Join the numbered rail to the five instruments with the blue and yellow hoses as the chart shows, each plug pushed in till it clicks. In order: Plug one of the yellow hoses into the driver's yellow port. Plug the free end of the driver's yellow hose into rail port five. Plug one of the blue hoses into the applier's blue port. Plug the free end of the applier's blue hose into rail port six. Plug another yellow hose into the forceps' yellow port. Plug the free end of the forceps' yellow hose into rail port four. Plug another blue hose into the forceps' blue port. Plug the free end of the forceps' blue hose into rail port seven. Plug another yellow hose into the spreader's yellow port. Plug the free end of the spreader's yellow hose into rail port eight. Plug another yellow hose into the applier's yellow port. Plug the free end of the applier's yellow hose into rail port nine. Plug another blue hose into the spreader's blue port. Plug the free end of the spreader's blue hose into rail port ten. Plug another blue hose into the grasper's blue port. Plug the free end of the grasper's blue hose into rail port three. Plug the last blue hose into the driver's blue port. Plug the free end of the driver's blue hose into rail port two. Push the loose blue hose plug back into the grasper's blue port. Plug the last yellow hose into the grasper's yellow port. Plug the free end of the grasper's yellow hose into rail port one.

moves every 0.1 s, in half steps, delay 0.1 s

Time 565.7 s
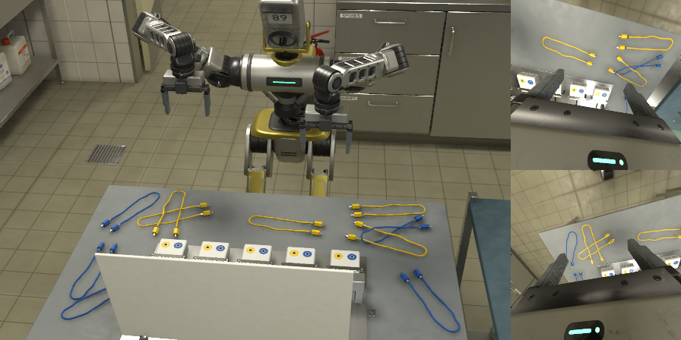C535 R441738670500600500599500485110e409695733 L539745625500600500599500485110e590703675

hold
B504500500
B515500500
B530500500
B544500501
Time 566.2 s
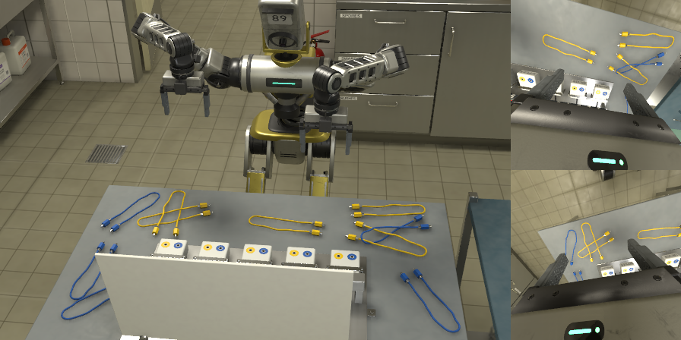C535 R440737664500600500599500485110e408695727 L538745619500600500599500485110e589703668

B553500501
B557500501
B557500500
B553500500
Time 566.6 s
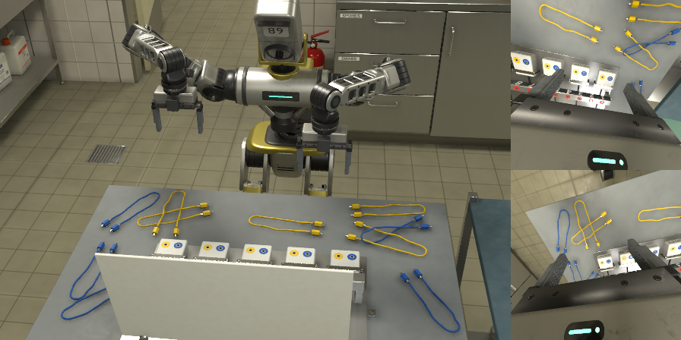C535 R437738639500600500599500485110e404695702 L535745594500600500599500485110e585703644

B544500500
B532500501
B518500501
hold
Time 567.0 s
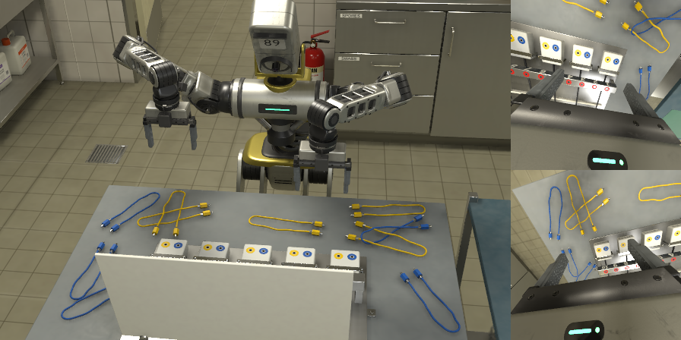C535 R434738623500600500599500485110e402695687 L532745579500600500599500485110e583703629

hold
hold
hold
hold
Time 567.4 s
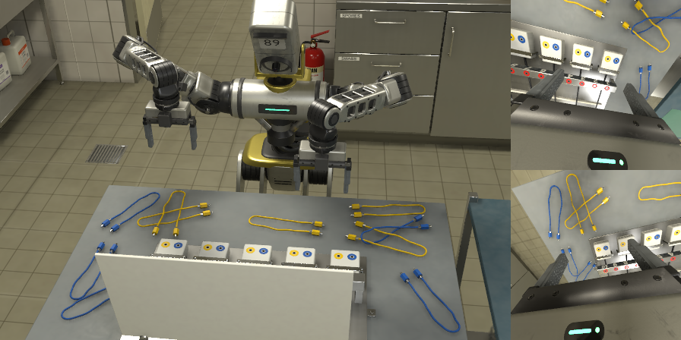C535 R435738624500600500599500485110e402695687 L532745580500600500599500485110e583703630

hold
hold
R500496500 L500496500
R500486500e500486500 L500486500e500486500
R500470500e500468500 L500470500e500468500
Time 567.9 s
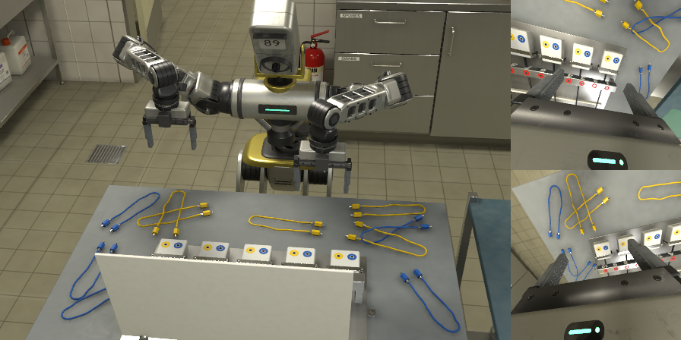C535 R434736624500600500599500485110e402694687 L533744579500600500599500485110e583701630

R500456500e500458500 L500456500e500458500
R500448500e502454499 L500448500e498456501
R500452500e502456501 L500452500e498456501
R500458500e500458500 L500458500e500458500
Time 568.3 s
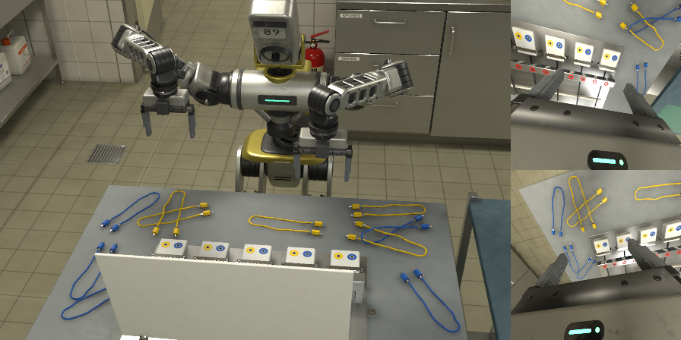C535 R434725624500600500599500485110e402684687 L533733579500600500599500485110e582692630

R500460500e500458500 L500460500e500460500
R500460500e500460500 L500460500e500460500
R500466500e498462499 L500466500e502462499
R500482500e496472499 L500482500e504472499
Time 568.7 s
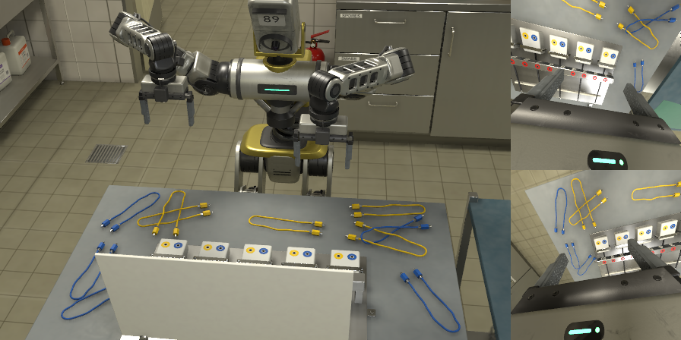C535 R435717624500600500599500485110e402675687 L532724580500600500599500485110e583683630

hold
hold
hold
hold
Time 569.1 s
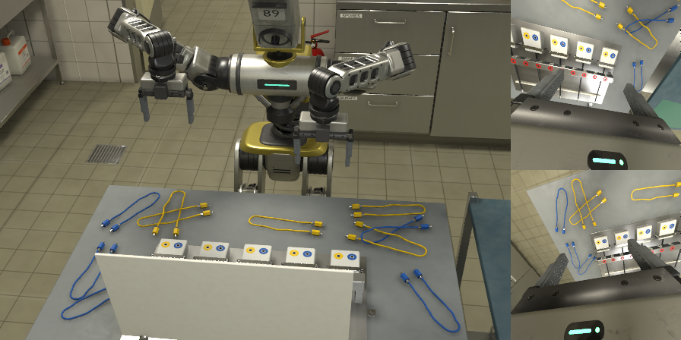C535 R434716624500600500599500485110e402674687 L533724579500600500599500485110e583681630

hold
hold
R496500501500504500500
R491498502500510500500
R487498503498514499500
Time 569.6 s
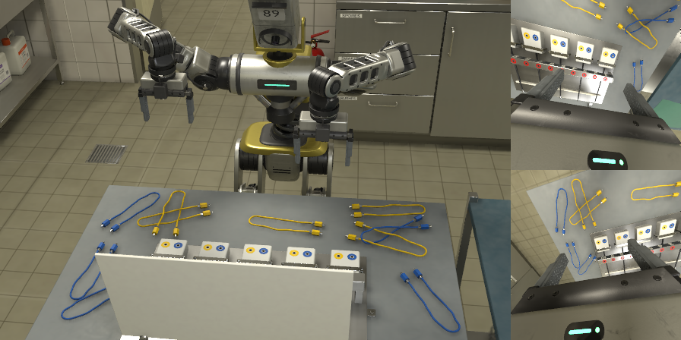C535 R434716624500600500598500483110e402674687 L533724579500600500599500485110e583681630

R484498504498520499500
R478498505498526499500
R474498506498532499500
R469498508496538499500
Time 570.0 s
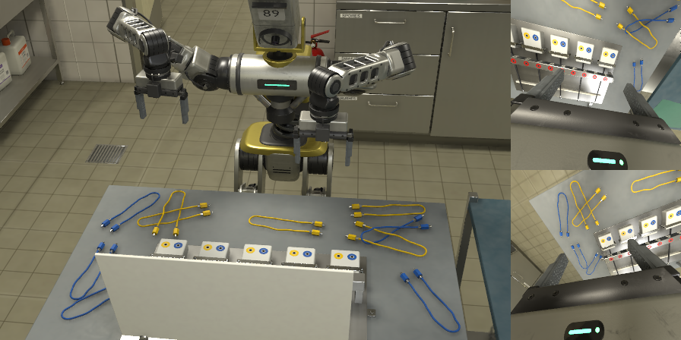C535 R430716625501600498594499466110e400675691 L533724579500600500599500485110e583681630

R464498511497544497500
R462498513497548497500
R460500512497552497500
R459502516497556495500
